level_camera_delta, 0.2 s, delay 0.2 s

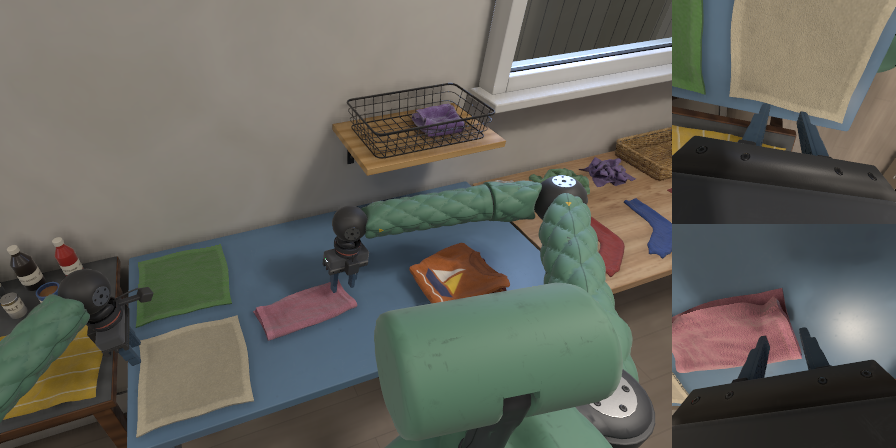R 8 887 813, -9 99 -5, 90 10 43, 43. L -456 830 569, 13 99 5, 34 0 -94, 39. Base. Camera 1714, -1 64 77, 100 1 0

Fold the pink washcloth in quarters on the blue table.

R494525503500500500497 L500500500
